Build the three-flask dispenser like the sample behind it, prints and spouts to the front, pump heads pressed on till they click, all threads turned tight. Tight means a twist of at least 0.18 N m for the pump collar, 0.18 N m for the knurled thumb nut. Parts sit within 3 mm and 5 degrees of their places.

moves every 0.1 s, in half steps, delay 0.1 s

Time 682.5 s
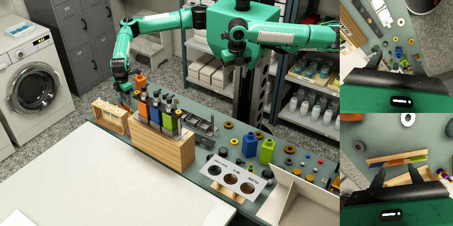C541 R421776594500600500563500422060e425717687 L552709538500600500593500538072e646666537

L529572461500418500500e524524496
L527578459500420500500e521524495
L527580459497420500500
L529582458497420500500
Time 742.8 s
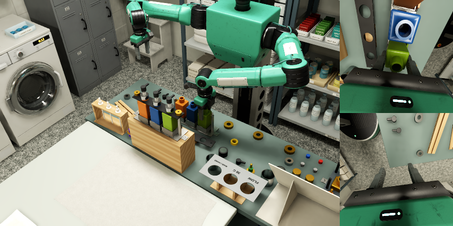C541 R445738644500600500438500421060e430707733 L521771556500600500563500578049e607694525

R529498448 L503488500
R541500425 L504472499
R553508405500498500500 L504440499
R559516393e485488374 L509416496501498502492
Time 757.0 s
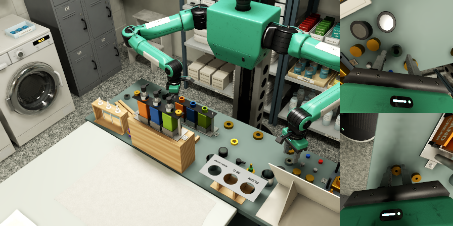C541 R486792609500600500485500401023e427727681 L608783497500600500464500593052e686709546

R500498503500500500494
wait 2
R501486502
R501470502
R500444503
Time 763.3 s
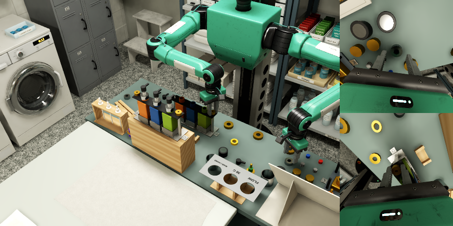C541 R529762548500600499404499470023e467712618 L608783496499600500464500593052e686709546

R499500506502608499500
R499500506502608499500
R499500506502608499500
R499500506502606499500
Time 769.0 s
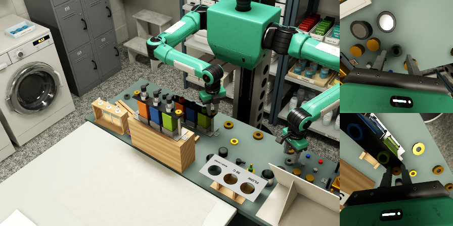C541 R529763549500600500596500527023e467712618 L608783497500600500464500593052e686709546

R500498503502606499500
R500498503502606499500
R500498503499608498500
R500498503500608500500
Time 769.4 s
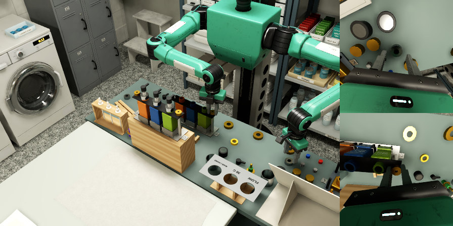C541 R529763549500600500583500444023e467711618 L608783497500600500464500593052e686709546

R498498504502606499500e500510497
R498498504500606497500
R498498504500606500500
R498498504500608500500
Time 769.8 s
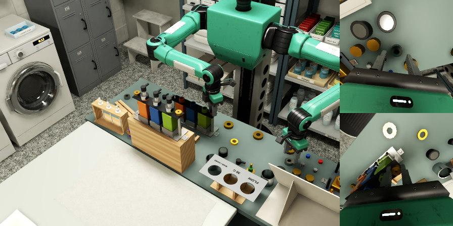C541 R529763549500600500529500404023e467712619 L608783496499600500464500593052e686709546

R498498504500608500500
R498498504502608499500
R498498504502606499500
R498498504500608500500
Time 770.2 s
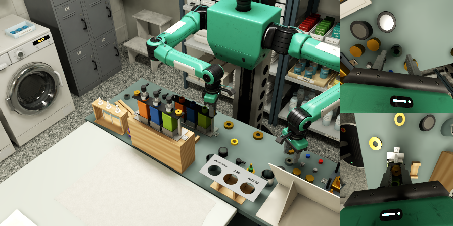C541 R529763549500600499444499417023e467712618 L608783497500600500464500593052e686709546

R498498504500606500500
R496498505502608499500
R496498505502606499500
R497498507502606499500
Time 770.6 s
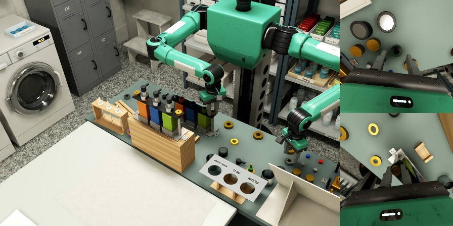C541 R529763548499600499404499471023e467712618 L608783496499600500464500593052e686709546

R499498506502608499500
R499498506502608499500
R499498506502606499500
R499498506502606499500e504512499
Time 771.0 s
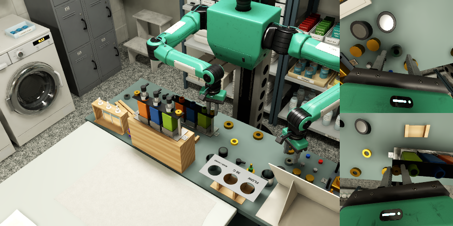C541 R529763548499600500417499556023e467712618 L608783497500600500464500593052e686709546

R499498506502606499500
R499498506502608499500
R499498506500606497500
R499498506500608497500
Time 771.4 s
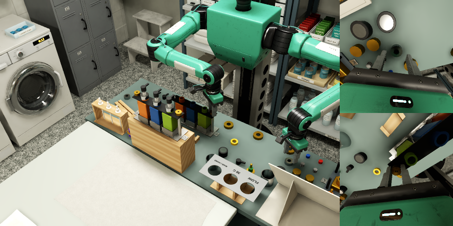C541 R529763549499600500472499596023e468713618 L608783497499600500464500593052e686709546

R501498504502606499500
R501498504502584499500
R501498504502542499500
hold
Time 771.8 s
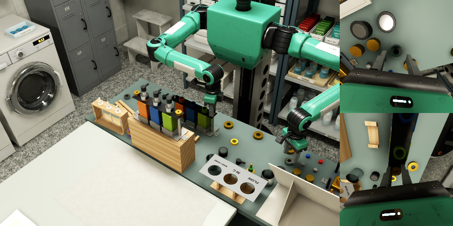C541 R529763549500600500537500593023e467714618 L608783497500600500464500593052e686709546

hold
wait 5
R501498504500500500510
R501498504500500500508
hold
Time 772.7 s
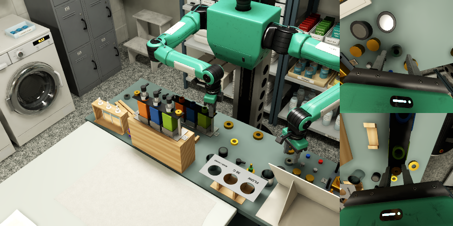C541 R529763549499600500538500593031e467714618 L608783497500600500464500593052e686709546

hold
R500498503502476499500
R500498503500436500500
R500498503498406501500
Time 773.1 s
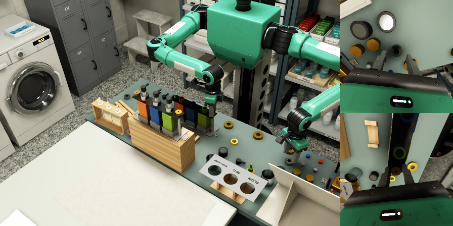C541 R529763549500600501526499597031e468714618 L608783497500600500464500593052e686709546

R500498503498394501500
R500498503500392500500
R500498503500394500500
R500498503497394500500
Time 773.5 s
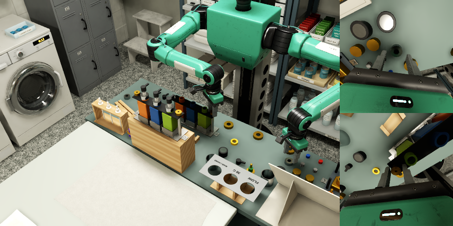C541 R529763549499600501452499587031e468713618 L608783497500600500464500593052e686709546

R500498503497392500500
R500498503498394501500
R500498503500394500500
R501498504500392500500
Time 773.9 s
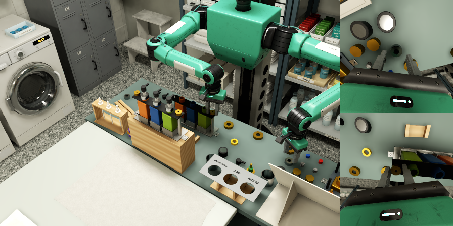C541 R529763549499600500404499527031e467713618 L608783497500600500464500593052e686709546

R500498503498394501500
R500498503498394501500
R500498503498394501500
R500498503500394500500
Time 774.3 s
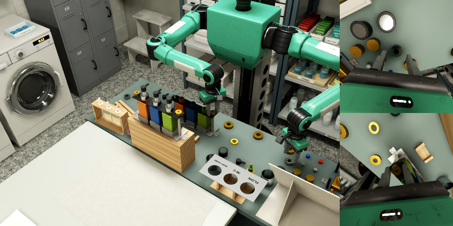C541 R529763549499600500412499452031e467712618 L608783497500600500464500593052e686709546

R500498503500394500500
R500498503500394500500
R501498504497394500500
R501498504497392500500
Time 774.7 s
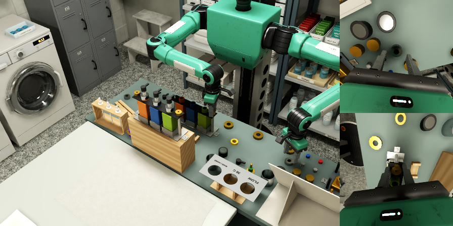C541 R529763549500600500472500404031e467712618 L608783497500600500464500593052e686709546

R500498503498392501500
R500498503500392500500
R500498503500394500500
R500498503498394501500
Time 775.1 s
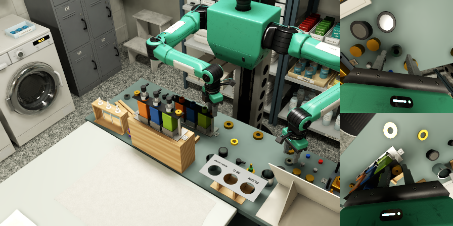C541 R529763549501600500557499418031e467712619 L608783497500600500464500593052e686709546

R501498504498394501500
R501498504500394500500
R500498503500392500500
R500498503498392501500
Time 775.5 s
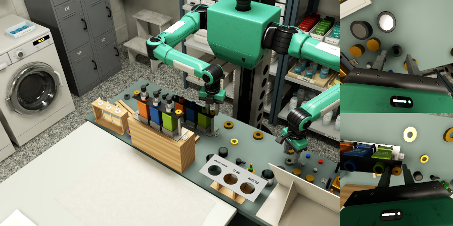C541 R529763549501600500596499472031e467712619 L608783497500600500464500593052e686709546

R500498503498394501500
R500498503498418501500
R500498503500458500500
hold
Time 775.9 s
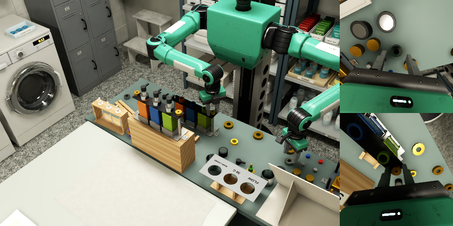C541 R529763549500600501592499539031e467712618 L608783497500600500464500593052e686709546

hold
R501498504500502500487
hold
hold
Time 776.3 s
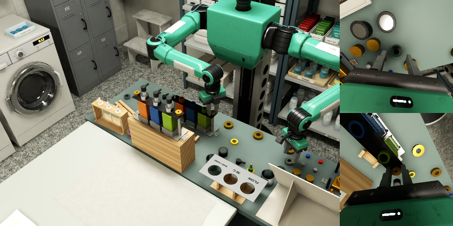C541 R529763549501600501592499539023e467712618 L608783497500600500464500593052e686709546

hold
R501498504500524500500
R502498503500564500494
R500498503500596500500
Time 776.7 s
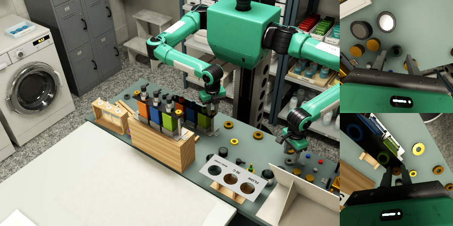C541 R529763549500600501598499518023e467712618 L608783497500600500464500593052e686709546

R500498503500606500500
R500498503500606500500e500510497
R500498503500606500500
R500498503502608499500
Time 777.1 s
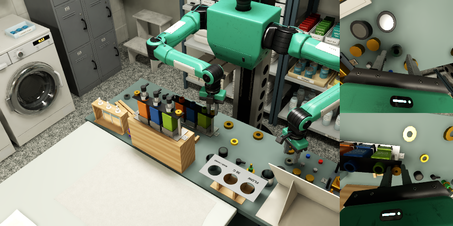C541 R529763549500600500588500453023e467712619 L608783497500600500464500593052e686709546

R500498503502608499500
R498498504502608499500
R498498504500606500500
R498498504500606500500
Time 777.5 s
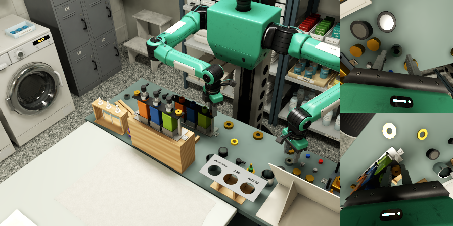C541 R530763549500600500528500404023e467712618 L608783496499600500464500593052e686709546

R498498504500606500500
R498498504502608499500
R497498507500608497500
R497498507502606499500
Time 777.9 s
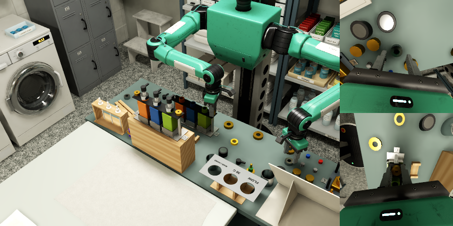C541 R530763548500600499452499412023e467712618 L608783497500600500464500593052e686709546

R497498507502606499500
R497500507502608499500
R497500507502608499500
R499500508502608499500
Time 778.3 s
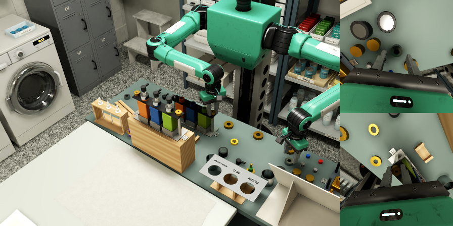C541 R529763548500600499404499472023e467712618 L608783496500600500464500593052e686709546

R499498508502608499500
R500498507503606498500
R500498507503606498500e508512494
R500498507502604499500
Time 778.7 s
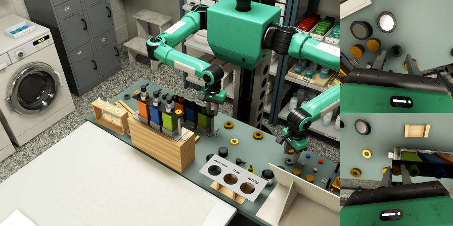C541 R529763548499600500413499549023e467712618 L608783496500600500464500593052e686709546

R500500507502606499500
R500500507502606499500
R502498506502608499500
R502498506500608497500
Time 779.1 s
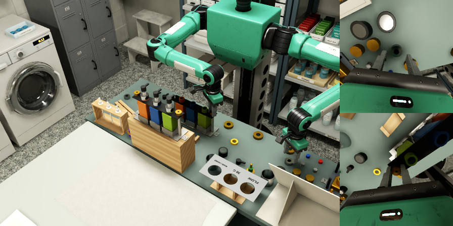C541 R529763549499600500482500598023e468713618 L608783497500600500464500593052e686709546

R502498506500606497500
R502498506500582497500
R502498506500540497500
hold
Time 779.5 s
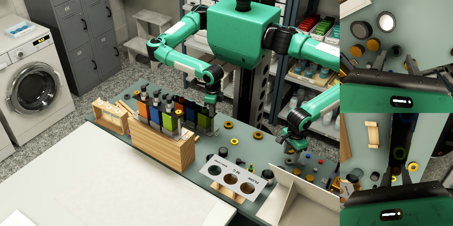C541 R529763549499600500536500593023e467713618 L608783497500600500464500593052e686709546

hold
R502498506502500499510
R502498506502500499508
R500498503500492500500
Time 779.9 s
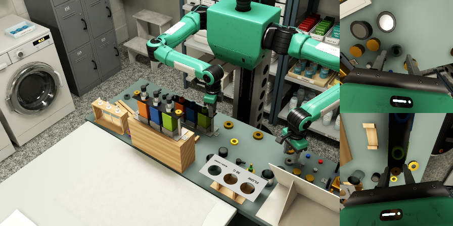C541 R529763549499600501539499592033e467714618 L608783497500600500464500593052e686709546

R498498501499456498500
R501498502499416498500
R500498503500396500500
R500498503498394501500
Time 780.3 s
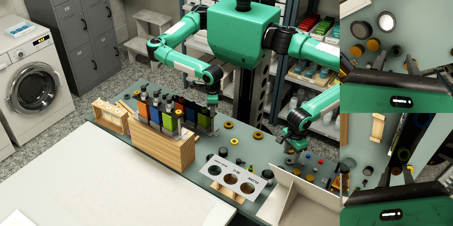C541 R529763549500600501498499600031e467714618 L608783497500600500464500593052e686709546

R500498503498394501500
R500498503498394501500
R500498503498394501500
R500498503498394501500
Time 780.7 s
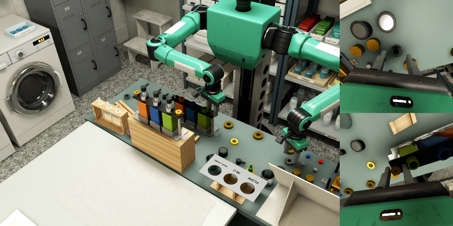C541 R529763549499600500428499570031e467713618 L608783497500600500464500593052e686709546

R500498503500394500500
R500498503500394500500
R500498503500392500500
R501498504498392501500
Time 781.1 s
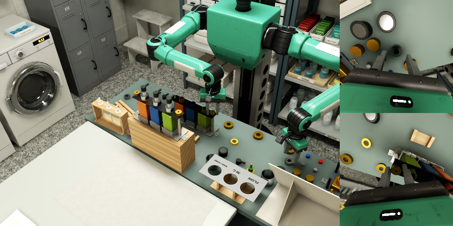C541 R529763549499600500400499499031e467713618 L608783497500600500464500593052e686709546

R501498504497392500500
R500498503499394498500
R500498503500394500500
R501500502498392501500
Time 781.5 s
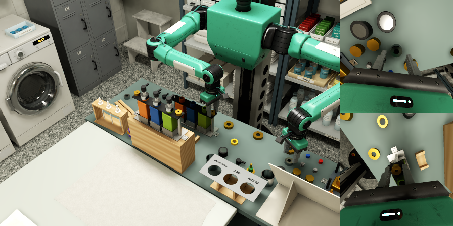C541 R529763549500600500430500428031e467712619 L608783497500600500464500593052e686709546

R501498502498392501500
R500498503500394500500
R500498503500394500500
R501498504498392501500
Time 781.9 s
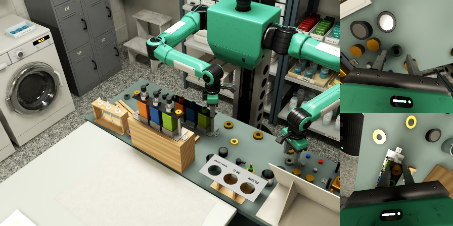C541 R529763549500600500501500400031e467712618 L608783497500600500464500593052e686709546

R501498504498392501500
R500498503500394500500
R500498503500394500500
R500498503500392500500
